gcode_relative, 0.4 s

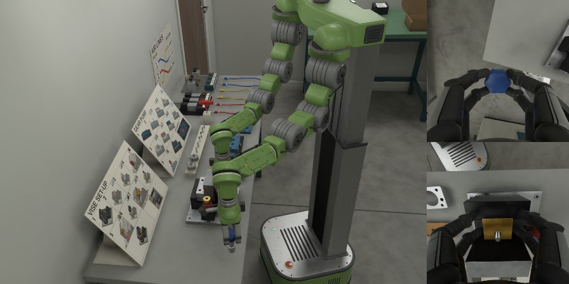R 468 186 110, 0 0 -100, 35 94 0, 69, tips 19 -43 147, 18 42 146, -18 39 147, -18 -39 147. L 518 529 214, 0 0 -100, -10 -100 0, 26, tips 19 21 145, 18 -22 145, -18 -20 145, -18 20 145. Base. Camera 666 1356 1196, -11 -80 -59, -98 19 -7

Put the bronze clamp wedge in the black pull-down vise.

T1 G91 G1 X-4.2 Y-3.6 Z51.4 A0.0 B0.0 C0.0 S63.3
T1 M100 (thumb) 0.0 -0.5 1.1
T1 M100 (index) 0.0 4.8 0.8
T1 M100 (middle) 0.0 7.2 1.1
T1 M100 (ring) 0.0 -6.8 1.1
T2 G91 G1 X-1.7 Y-17.4 Z-0.7 A0.0 B0.0 C0.0 S11.8
